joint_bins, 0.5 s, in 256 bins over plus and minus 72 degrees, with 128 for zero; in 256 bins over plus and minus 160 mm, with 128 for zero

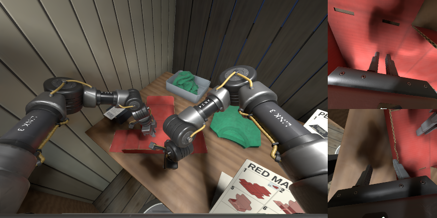R joints 87 0 -115 126 -64 -32 120, 348 -6 66, 18 21 -96, 98 -2 18, 59. L joints 82 15 -112 87 -51 -2 69, 517 63 17, 0 -26 -97, 100 -4 1, 19. Torso joints 848. Base. Head 0 48. Camera 126 2 663, 68 0 -74, 0 -100 0

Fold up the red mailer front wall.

126 134 129 102 137 155 100 138 128 129 128 129 128 127 128 46 128 128 128 128 128 128
